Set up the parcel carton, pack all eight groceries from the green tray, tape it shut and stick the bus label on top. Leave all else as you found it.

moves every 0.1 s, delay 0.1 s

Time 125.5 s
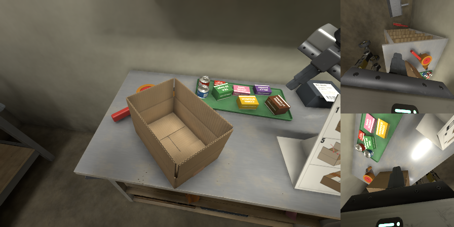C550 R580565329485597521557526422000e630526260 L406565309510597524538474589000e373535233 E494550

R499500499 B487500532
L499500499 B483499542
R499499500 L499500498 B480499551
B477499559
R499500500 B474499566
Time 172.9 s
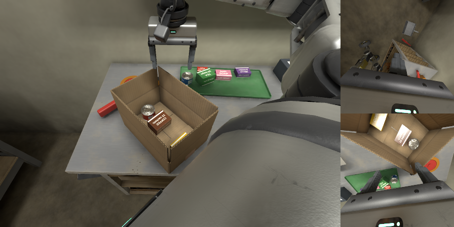C553 R505572350501600503400500509093e575527340 L379565237494597525478474594000e398533156 E457553

R518500521502532499500
R517502521501532499500
R517504522501532499500
R517506522501531499500
R517508521502531499500
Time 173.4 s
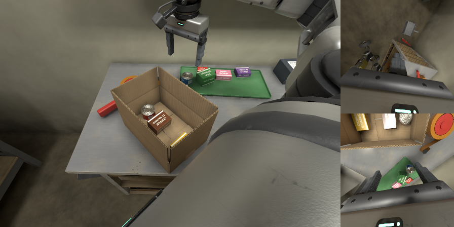C553 R514573362504600504424500564093e580528337 L379565237494597525478474594000e398533156 E457553

R517509521502532499500
R518511521501532498500
R518513521500531498500
R517515521500531499500
R517516521501532499500e499500502
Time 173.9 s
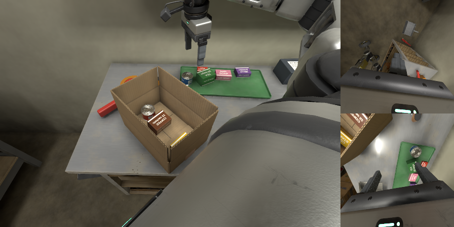C553 R524578374509600502474501596093e581529336 L379565237494597525478474594000e398533156 E457553

R517518521501532498500e498500502
R517519522500531498500e495502503
R517521522500531499500e493504504
R517523521500531499500
R517526521500532498500
